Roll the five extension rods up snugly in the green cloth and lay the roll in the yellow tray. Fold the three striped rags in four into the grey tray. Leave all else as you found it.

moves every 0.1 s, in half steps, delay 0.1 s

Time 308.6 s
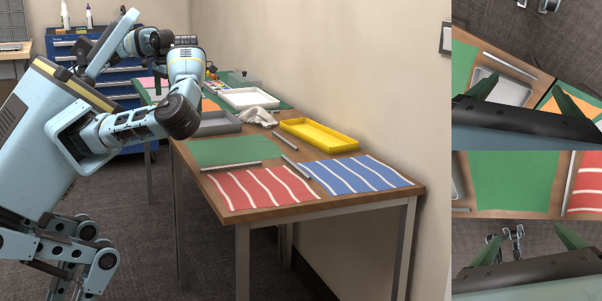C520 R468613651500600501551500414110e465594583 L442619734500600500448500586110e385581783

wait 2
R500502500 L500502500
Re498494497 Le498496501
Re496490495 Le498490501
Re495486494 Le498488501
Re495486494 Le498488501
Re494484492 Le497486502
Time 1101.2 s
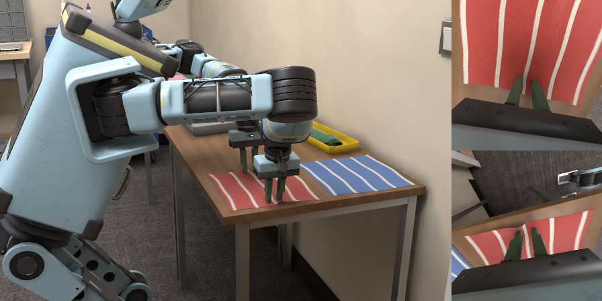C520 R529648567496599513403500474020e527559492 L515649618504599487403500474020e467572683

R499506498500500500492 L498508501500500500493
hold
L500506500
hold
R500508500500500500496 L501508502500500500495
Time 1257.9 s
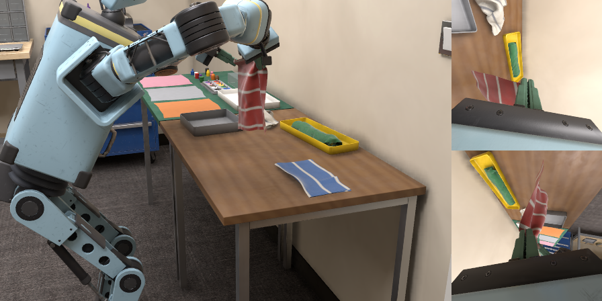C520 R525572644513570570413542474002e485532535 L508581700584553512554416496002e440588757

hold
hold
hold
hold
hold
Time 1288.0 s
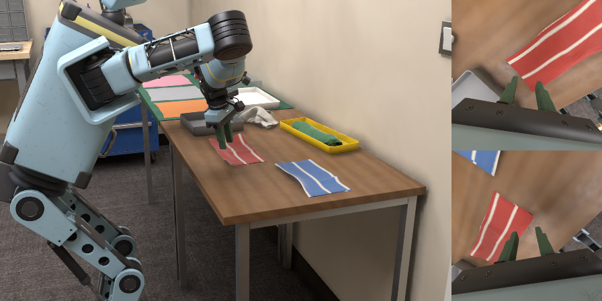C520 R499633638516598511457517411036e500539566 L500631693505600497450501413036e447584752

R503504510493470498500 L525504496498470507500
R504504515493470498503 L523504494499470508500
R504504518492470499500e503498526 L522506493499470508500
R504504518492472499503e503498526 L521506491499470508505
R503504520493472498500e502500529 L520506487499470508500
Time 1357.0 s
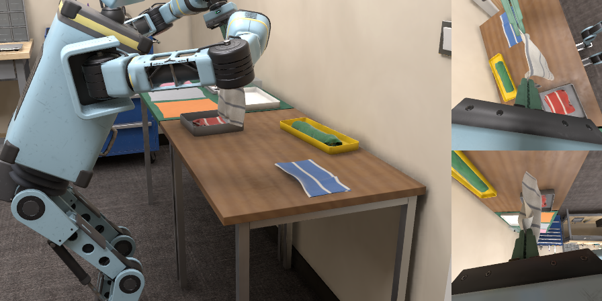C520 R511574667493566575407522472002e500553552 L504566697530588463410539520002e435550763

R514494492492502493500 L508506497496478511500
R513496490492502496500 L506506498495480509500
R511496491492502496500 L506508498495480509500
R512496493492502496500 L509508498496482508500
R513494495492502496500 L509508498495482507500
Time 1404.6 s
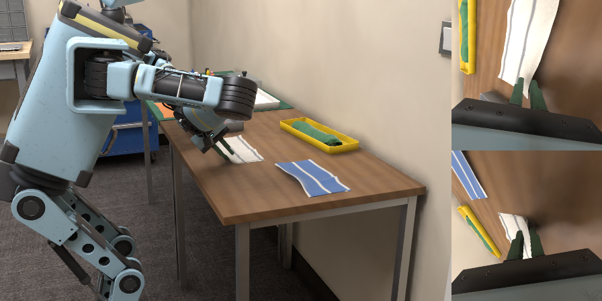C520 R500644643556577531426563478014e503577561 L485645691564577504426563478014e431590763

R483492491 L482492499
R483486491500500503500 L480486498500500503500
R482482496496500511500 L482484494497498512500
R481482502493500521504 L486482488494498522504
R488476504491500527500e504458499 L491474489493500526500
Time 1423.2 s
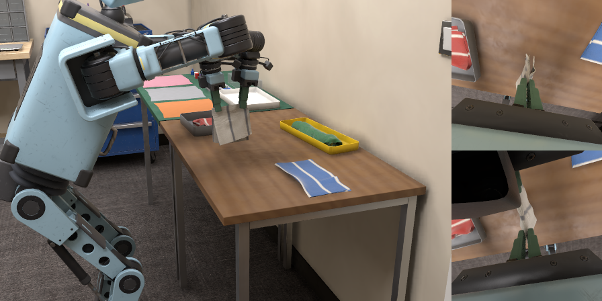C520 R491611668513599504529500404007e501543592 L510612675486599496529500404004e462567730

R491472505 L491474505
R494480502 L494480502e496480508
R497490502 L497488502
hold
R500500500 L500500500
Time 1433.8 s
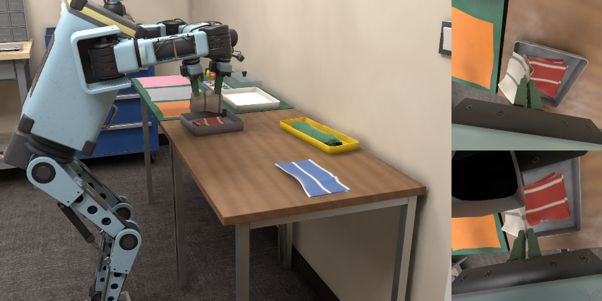C520 R470618745509598516534512407007e490556664 L490620752483598507533512406004e446567805

R500500500
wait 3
R500500497
R502502493503500500500e501492489 L502502493503498500500
R505504486504500502500e504496479 L506506488
R506506482505500503500e506506472 L508510481506500501500
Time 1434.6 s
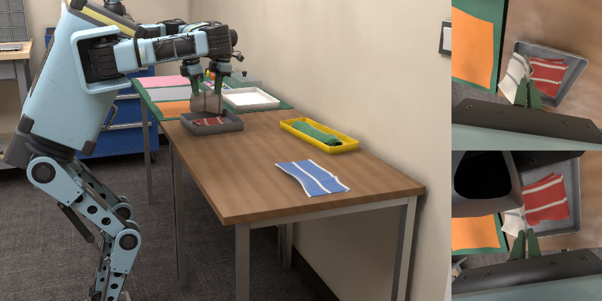C520 R471618744509598517534513407007e491555661 L490620751483598507534513407004e447567803

R505512481505500503500 L507512479507500502500
R507512479507500502500 L508512478507500502500
R508514478507500502500 L508514478507500502500
R507516477507500502500 L508518478508500501500
R507518477510500503500 L508520478510500503500
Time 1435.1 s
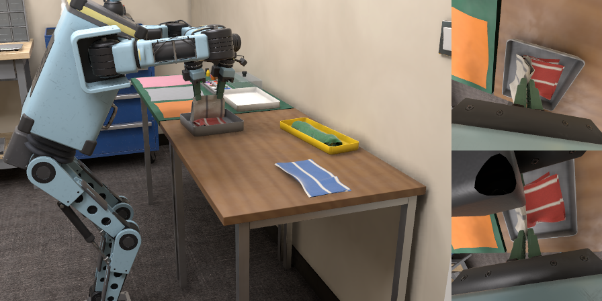C520 R473622738506597522533519408007e493559652 L492624746481597513534519408004e451568795

R507518477510500503500 L508522478510500503500
R507520477511500504500 L509524475510500503500
R507522477511500504500 L507526477511500504500
R508524478511500504500 L508528478512500503500
R507524479511500504500 L508528478512500503500
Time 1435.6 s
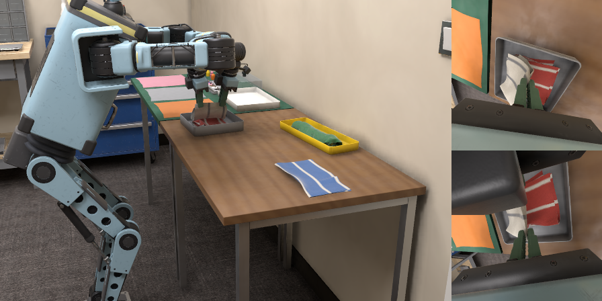C520 R475627732504595532533529410007e493565640 L494630739477595522533528410004e455571783

R505524481511500504500 L507526479511500504500
R505524481511500504500 L508526481510500503500
R505524481509500505500 L506526482510500503500
R505524483508500504500 L505526483510500503500
R503522485508500504500 L506524485510500503500
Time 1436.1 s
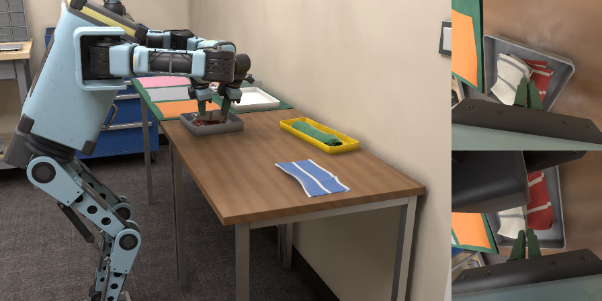C520 R477634727500591540531538413007e492572629 L496637734474592530532538413004e456574770

R505520486510500503500 L507522487508500501500
R505518486507500502500 L506522488508500501500
R503516488506500501500 L504520489507500502500
R501512492504500502500 L504514492506500501500
R501508494 L502508496
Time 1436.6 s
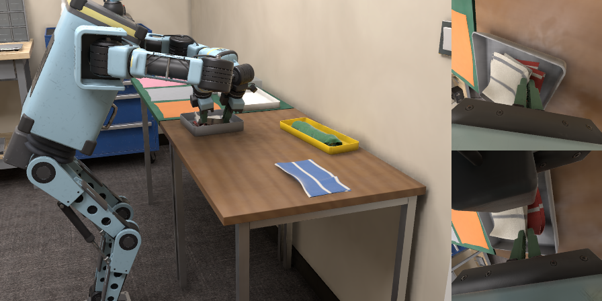C520 R478639724499589546530545416007e490576623 L497643731472589537531545416004e456578760

R500502500501500502500
hold
hold
R499500498
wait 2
R498500501500500500503 L500500503501502502510
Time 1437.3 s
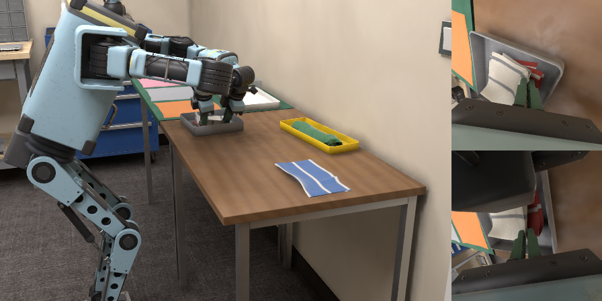C520 R478639723498588547530546416007e490576622 L497643730472588537531545416004e456578759

R498498504500500500509 L501500504501502502512
R498496504 L501500504
R499496506 L498498504
hold
R500498500 L500496500
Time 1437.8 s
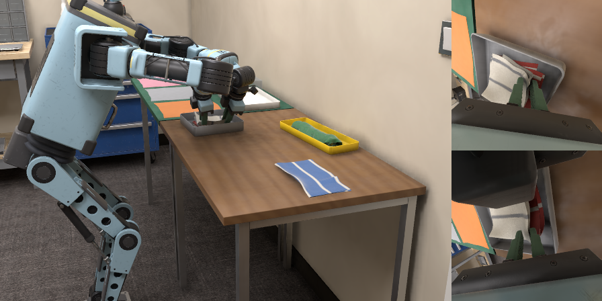C520 R478639724498588547530546416016e490576623 L497643732472588538530546416016e456578760

R503490490 L504490492
R506482482 L506482482
R508472478496500498500e499472486 L507474477496502498500
R508468478492500496500e501464492 L507468477490502497500
R506464485486500495500 L506462485488500497500
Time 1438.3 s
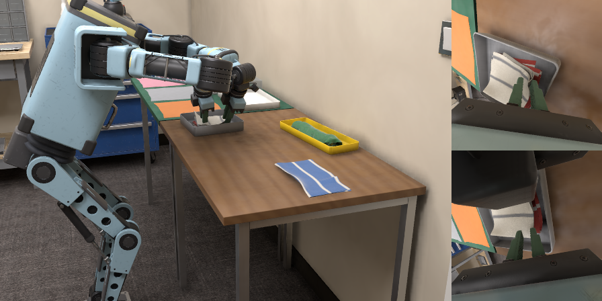C520 R479634721499589546530544415016e490571620 L499639728473589536530544415016e456575758

R504464492483500495500 L502458493483500495500
R502464499477500493500 L500458500478500492500
R498466504471500489500 L499460506471500489500
R496468511469500489500 L497460510469500489500
R497472512471500489500 L494464512470500491500
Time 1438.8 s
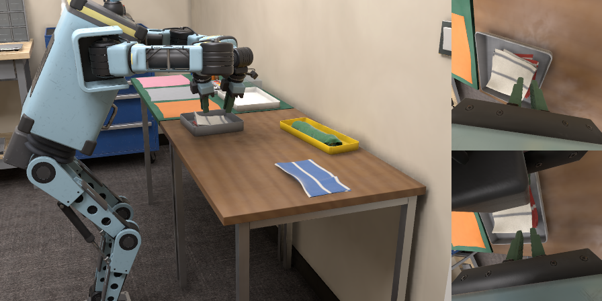C520 R479625720505596527533524409016e492560632 L499628727479596518532524408016e456569774

R499482508482500494500 L496478508481498495500
R498494501 L500492503
hold
R500500497500500500500 L500500497
hold
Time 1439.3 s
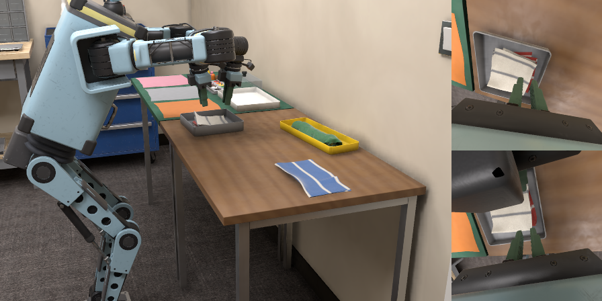C520 R479622721509598517533513407016e493557638 L499624728483598507533512407016e455569781

hold
B500499500
B501497500
B501494500
B502490500
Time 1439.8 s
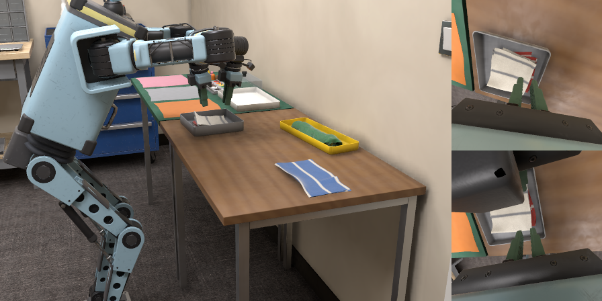C520 R479622720509598516533512407016e493557637 L499624728483598507533512407016e456569780

B503486500
B504483500
B504480500
B504478500
B505475500
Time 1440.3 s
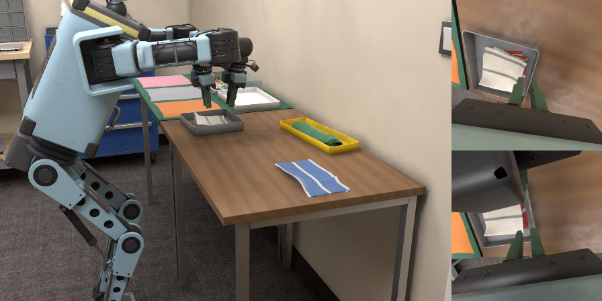C520 R483622712509598516533512407016e498557628 L503624720483598507533512407016e460569771

B506472500
B507469500
B507467500
B507466500
B507465500
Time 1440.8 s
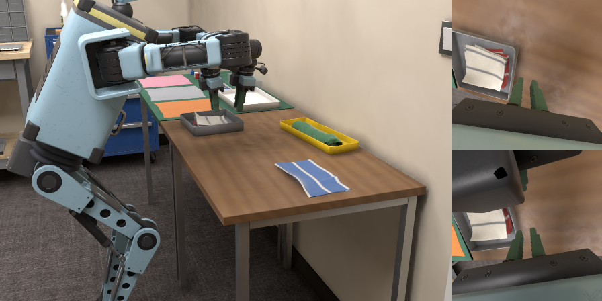C520 R491622698509598516533513407016e506557613 L511624705483598507533513407016e468569756

B507463500
B508462500
B508461500
B508460500
B508460500
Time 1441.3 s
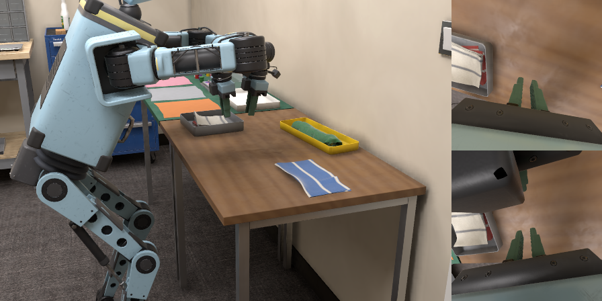C520 R501622680509598516533513407016e516557595 L521624687483598507533513407016e478569738

B509461500
B509461500
B508461500
B507462500
B507464500
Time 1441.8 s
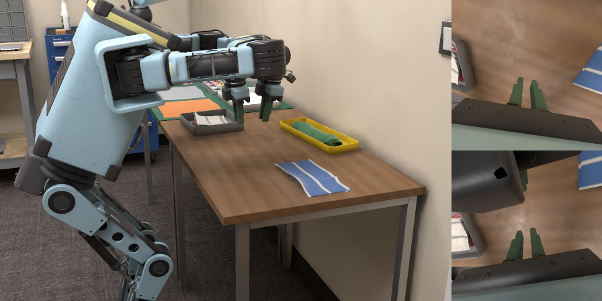C520 R511622661509598516533513407016e526557576 L531624668483598507533513407016e489569719

B507466500
B507467500
B507469500
R500500500 B506472500
B505475500
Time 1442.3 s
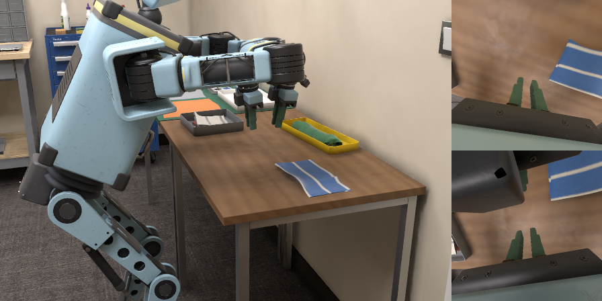C520 R520622645509598517533513407016e534557561 L540624652483598507533513407016e497569704

B505477500
B504480500
B504483500
B503486500
B502489500
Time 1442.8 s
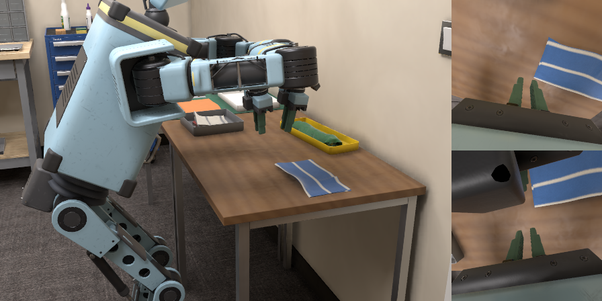C520 R525622635509598517533513407016e539557551 L545624642483598507533513407016e502569694

B501493500
B501496500
hold
hold
B500499500
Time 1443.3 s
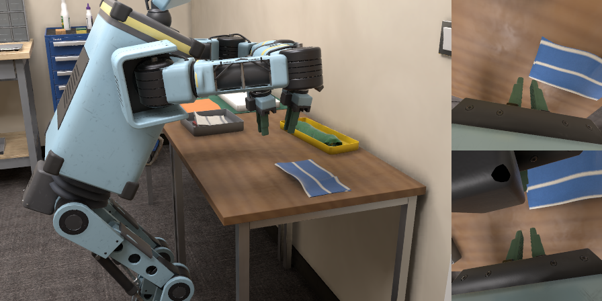C520 R527622633509598516533513407016e540557550 L546624640483598507533513407016e503569692

B500497500
B501496500
B501495500
B501494500
B501494500
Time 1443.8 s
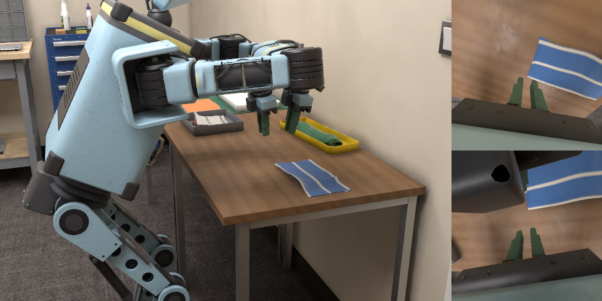C520 R528622631509598516533512407016e541557548 L547624638483598507533513407016e504569691

B502493500
B502492500
B502492500
B502491500
B502491500
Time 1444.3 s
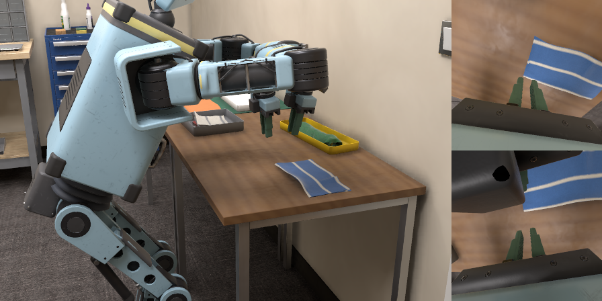C520 R530622627509598516533513407016e544557544 L549624635483598507533513407016e506569687

B502490500
B502490500
B502490500
B502490500
B502489500
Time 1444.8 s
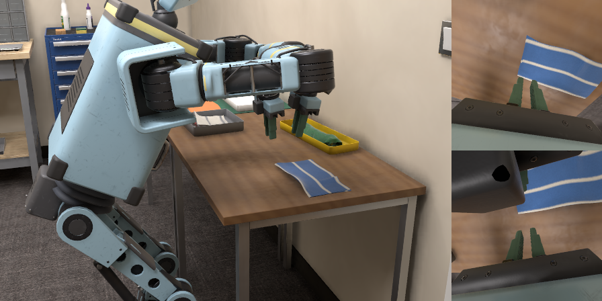C520 R532622623509598516533513407016e546557539 L552624630483598507533513407016e509569682

B502489500
B502489500
B502489500
B502490500
B502490500
